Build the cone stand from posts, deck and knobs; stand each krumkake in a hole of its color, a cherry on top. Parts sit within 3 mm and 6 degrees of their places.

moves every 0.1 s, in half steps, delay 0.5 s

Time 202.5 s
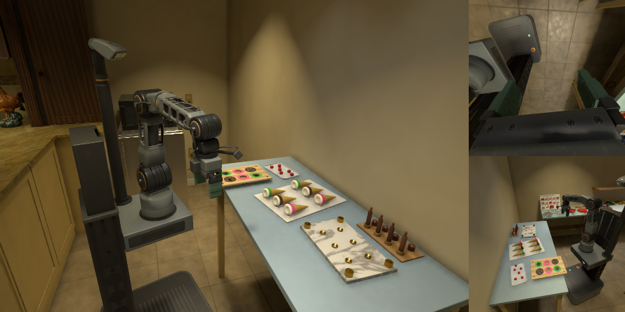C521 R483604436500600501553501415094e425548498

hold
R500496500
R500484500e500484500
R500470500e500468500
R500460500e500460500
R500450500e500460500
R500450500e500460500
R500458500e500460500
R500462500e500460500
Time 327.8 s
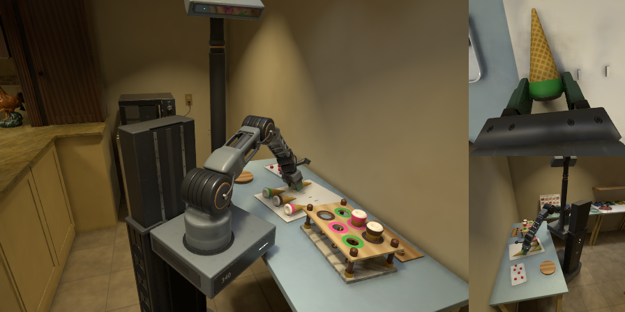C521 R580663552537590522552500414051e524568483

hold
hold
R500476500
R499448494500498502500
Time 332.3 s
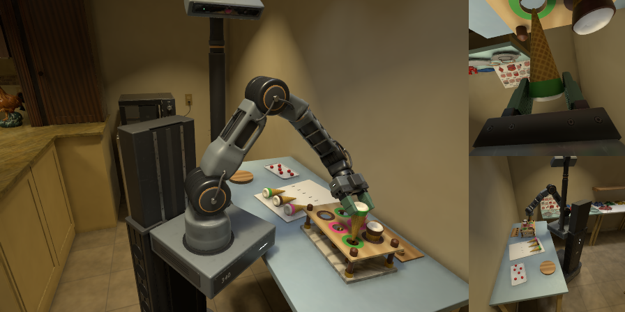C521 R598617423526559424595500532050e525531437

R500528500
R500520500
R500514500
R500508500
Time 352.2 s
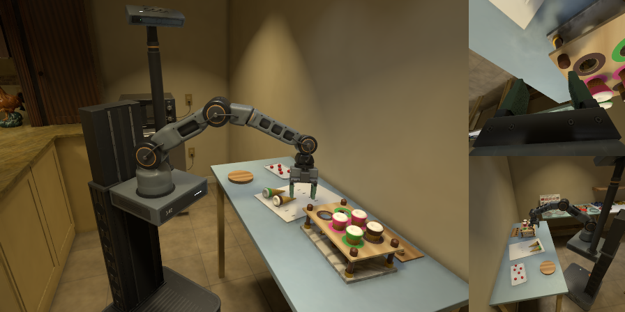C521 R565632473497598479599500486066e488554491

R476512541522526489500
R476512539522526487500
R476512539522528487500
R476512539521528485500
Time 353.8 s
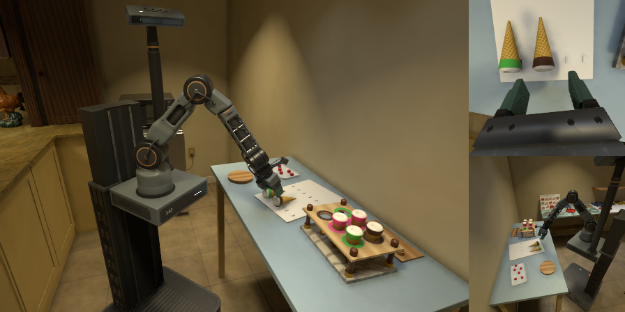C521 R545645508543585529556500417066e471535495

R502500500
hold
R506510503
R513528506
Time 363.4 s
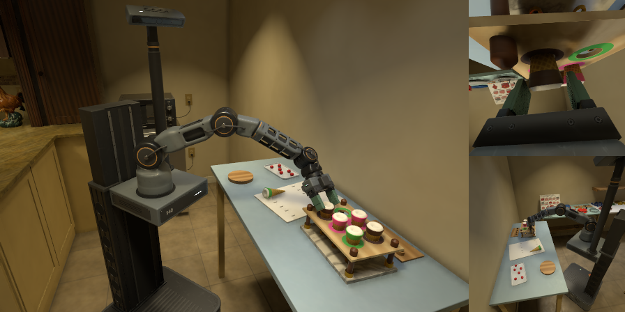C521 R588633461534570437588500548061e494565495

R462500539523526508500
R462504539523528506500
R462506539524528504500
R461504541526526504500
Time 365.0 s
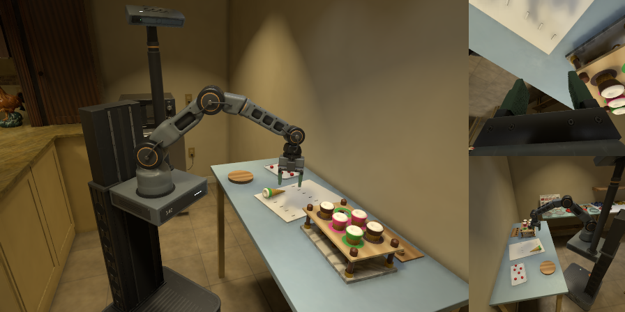C521 R557629493497599489597500474066e482545498

R469516542520526487500
R469516542520526487500
R472518540520526487500
R474518540521526485500
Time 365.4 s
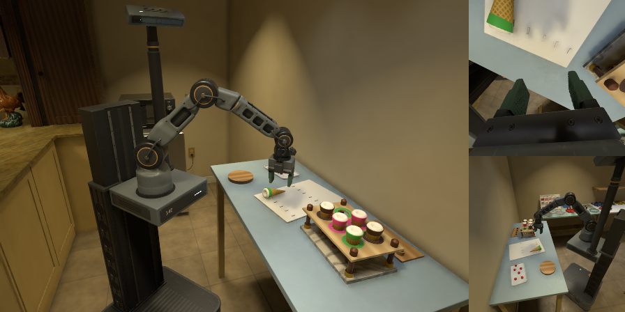C521 R550632502504600507589500455066e476539498

R476520541519524483500
R477522541517524482500
R480522537515524484500
R483520530512520488500
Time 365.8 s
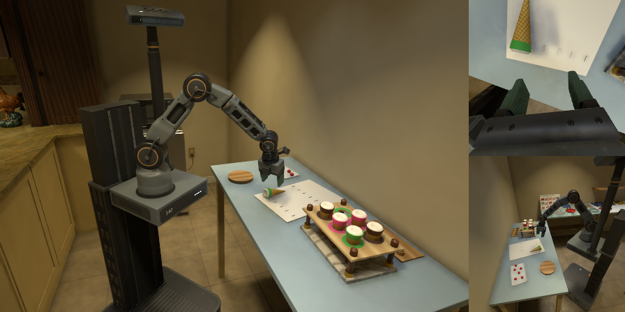C521 R543635511517597520578500437066e470534499

R488518524510516489500
R493518521508512489500
R495520519505510491500
R500524516505508493500
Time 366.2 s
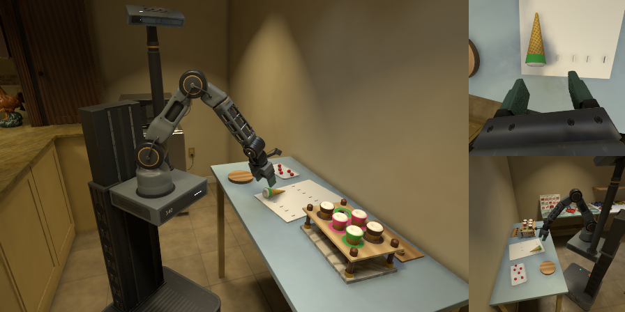C521 R538640520533590528564500423066e466531501

R504524515505508495500
R505516509
hold
hold
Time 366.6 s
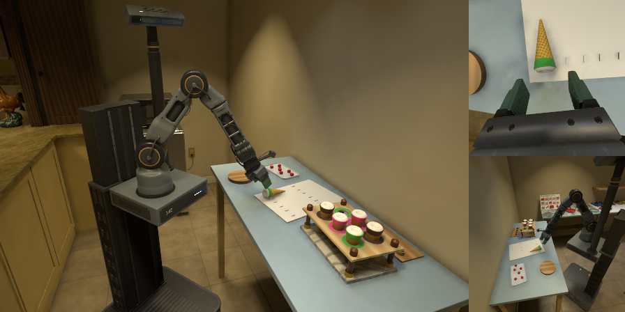C521 R535645525544585528555500416066e466531504

hold
R508518501
R517538505500498498500
R525550510
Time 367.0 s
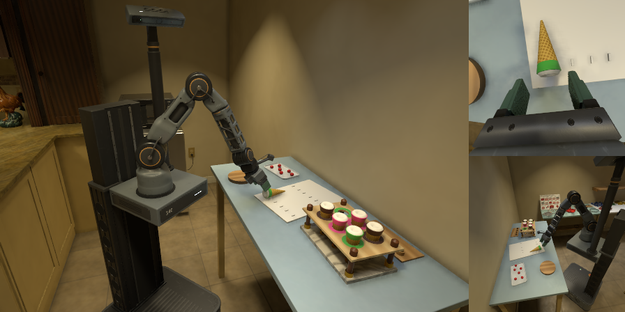C521 R535649528548583528551500414066e469534506

R523550512500500500495
R517540511
R513526506
R508512503
hold
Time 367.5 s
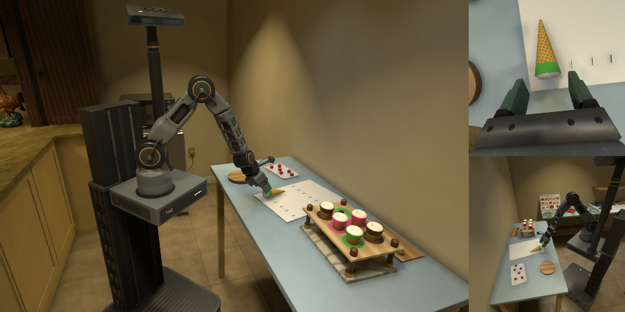C521 R537653528548583529552500414066e473537507

hold
R500500500500500500495
hold
R500500500500500500495
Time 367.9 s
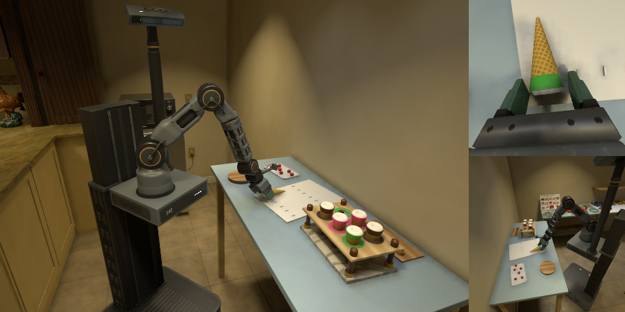C521 R541662531548583529552500414063e480544509

hold
R498500500500500500495
hold
R500500500500500500495
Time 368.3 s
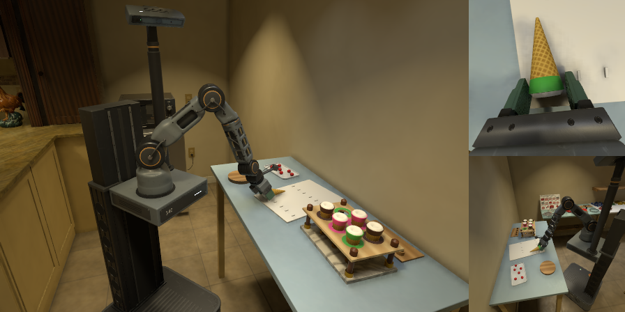C521 R542662531548583529551500414056e480545509

hold
hold
R500500500500500500505
hold
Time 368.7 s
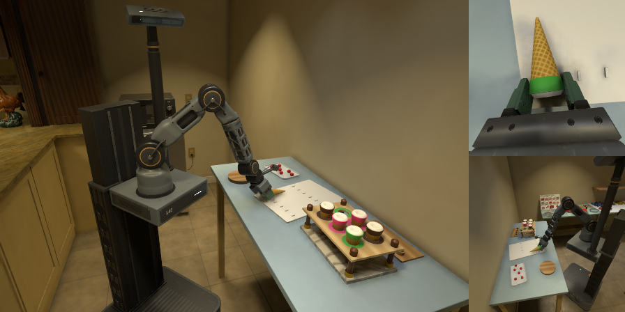C521 R542662531548583529551500414050e480545509

R500496500
R500476498
R499452496
R494438489498500502500
R491434482497502506500
R491440478497502506500
R488450474497502506500
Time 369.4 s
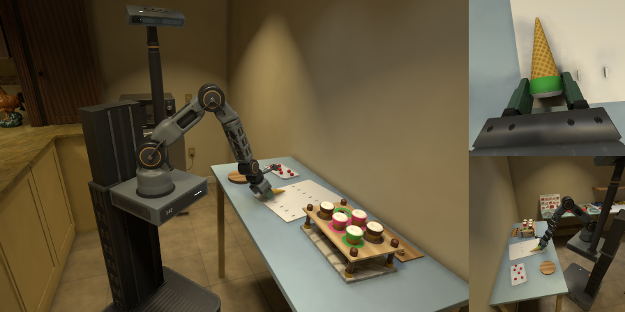C521 R542662531548583529552500414050e480545509

R488458470495502507500
R487460466495502509500
R482458457494502511500
R476454448492504515500
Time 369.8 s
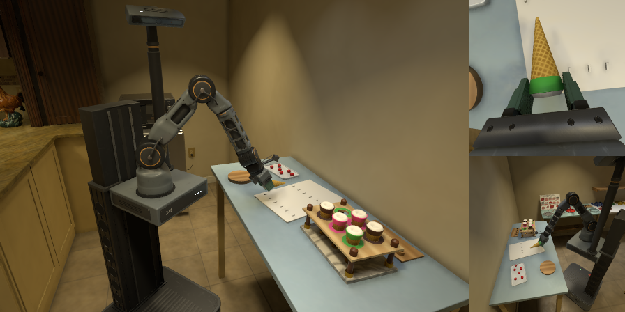C521 R540648528546584527551500414050e472536507

R470452435489504519500
R466450422489506521500
R465450414488506523500
R463454411486506524500
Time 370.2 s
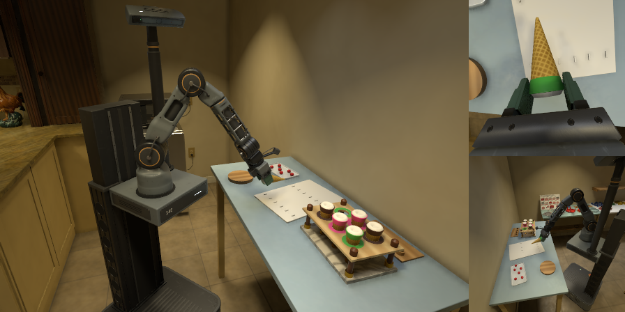C521 R538638521542588524550500413050e464530503

R461458409486506524500
R461460409488506526500
R460464407488506526500
R460468407488506526500
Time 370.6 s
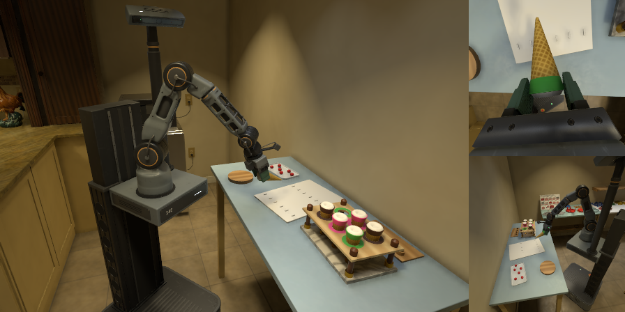C521 R531627506530594516547500412050e454524499

R458470406488506526500
R458472406488506526500
R458476406490506527500
R458478404489506529500
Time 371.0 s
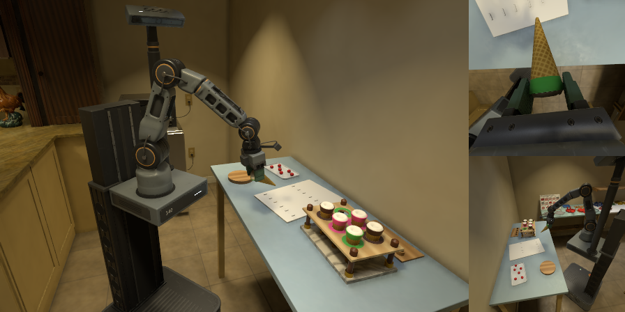C521 R523617486513599506543500410050e447522495

R458480404489506529500
R458482404490506527500
R460486407490506527500
R463490413492506527500
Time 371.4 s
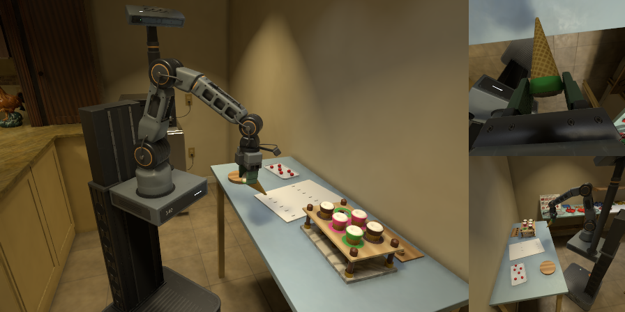C521 R514611465493600497538500408050e445521491

R470500431495504521500
R479508452496502514500
R490508476497500508500
hold
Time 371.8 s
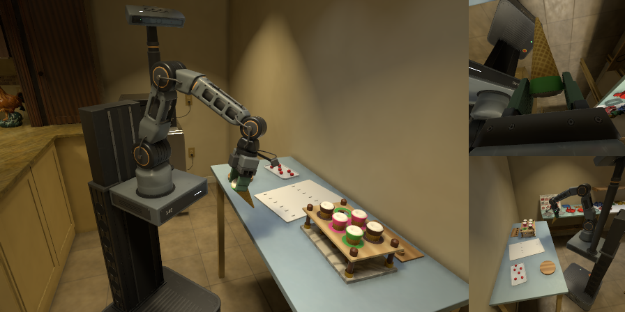C521 R504606444473596490534500406050e448523485

hold
hold
hold
hold
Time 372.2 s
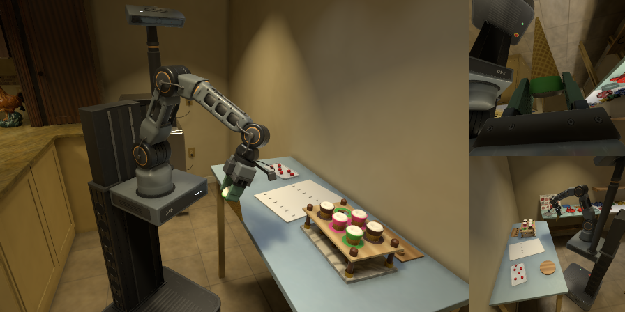C521 R498606430460591487531500405050e453526479

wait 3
B501500502
B505500509
B511500521
R504500501 B517501537
B523501552
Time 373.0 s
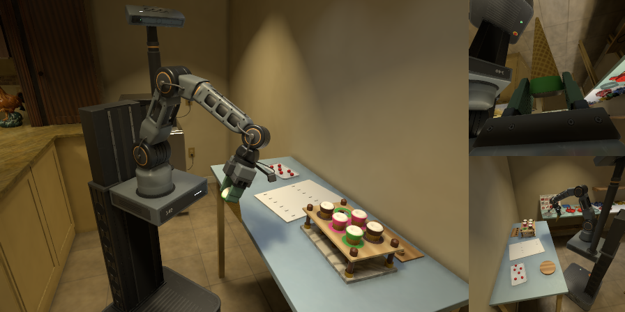C521 R498607430459590486531500405050e453527478

R502500502 B528502564
B533503574
R502500502 B537504581
B539505584
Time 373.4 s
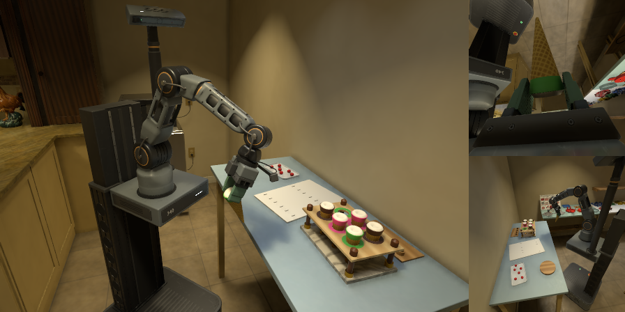C521 R501607430460590486532500405050e456527478

B541505585
B542505584
B542505582
B541505579
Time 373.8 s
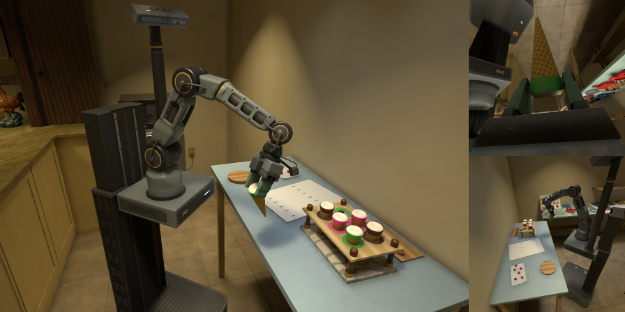C521 R522607439462590480546500411050e470527479

B539505573
B536505566
B532504556
B527504545
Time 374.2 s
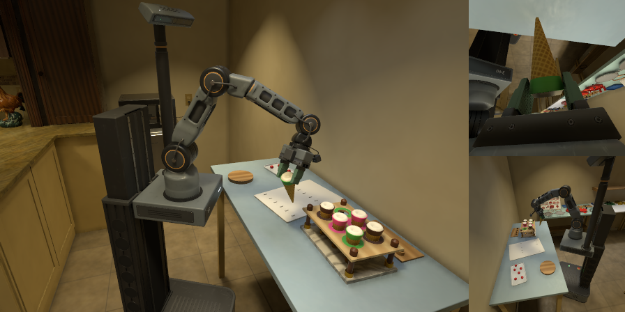C521 R551607460468590471566500425050e490527486

R498500498 B522503535
B516503524
B509503513
R499498496
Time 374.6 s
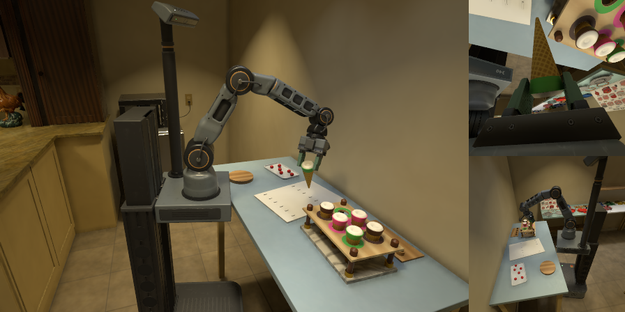C521 R573607486475590465582500442050e508527498

hold
hold
hold
hold
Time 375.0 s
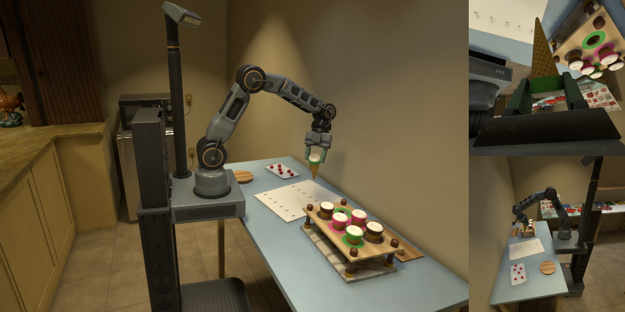C521 R583607502480590462588500453050e517527505

R500500500
hold
hold
hold
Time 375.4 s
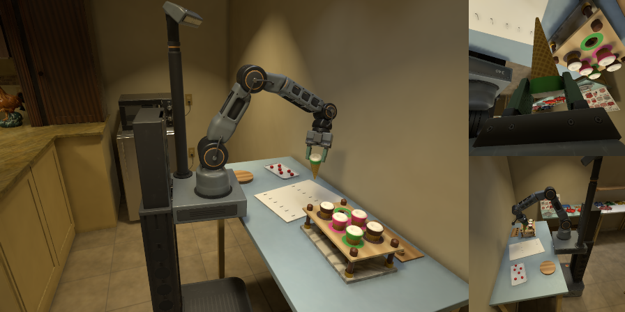C521 R584607502480590462588500453050e518527505

R503498496 B500500500
R511492479495502503500
R523486459489502506500
R537490433485502508500
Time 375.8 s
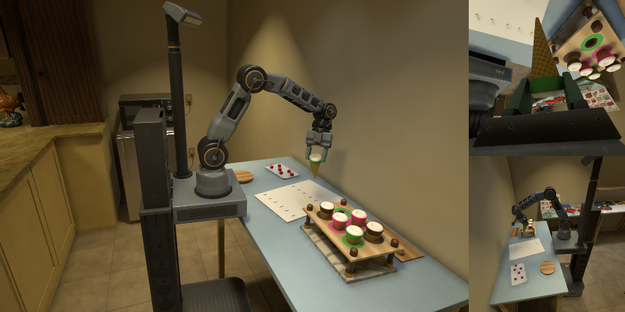C521 R584607503480590462588500453050e518527506

R546496414480504511500
R551502407478506513500
R553508407476504512500
R548518412478504511500
